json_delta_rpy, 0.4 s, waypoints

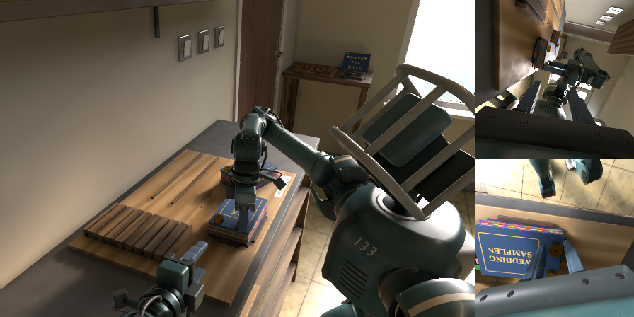R 328 -155 77, 0 0 -100, 9 100 0, 32. L 432 38 138, -41 -90 -17, -7 -16 99, 50. Base. Camera 419 540 625, -9 -88 -47, -100 8 4

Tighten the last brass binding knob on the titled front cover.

{"right": {"position": {"x": -0.2, "y": 0.0, "z": -0.1}, "rotation": {"roll": 0.1, "pitch": 0.0, "yaw": 48.1}, "grip": 0.16}, "left": {"position": {"x": 0.1, "y": -0.1, "z": 0.5}, "rotation": {"roll": -0.8, "pitch": 0.4, "yaw": -0.1}}, "base": {"forward": 0.0, "left": -0.2, "turn_left": 0.0}}
